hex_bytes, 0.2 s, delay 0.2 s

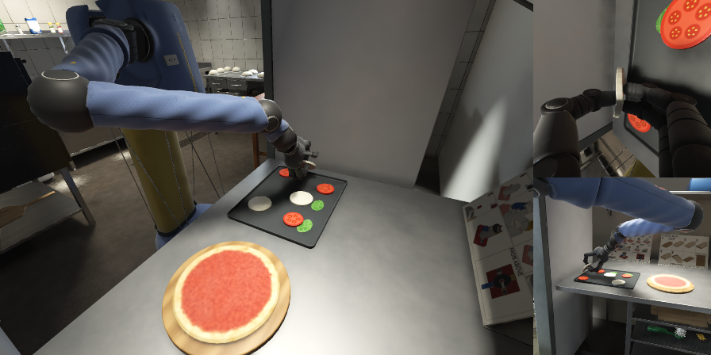R 131 451 835, 36 69 62, -35 72 -60, 5, tips 0 -18 158, 15 10 161, -15 9 161. Base. Camera 516, -2 52 86, 100 4 0

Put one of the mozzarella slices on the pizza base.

8768D25F18668D78BAFFF800800800800800800800800800800800803
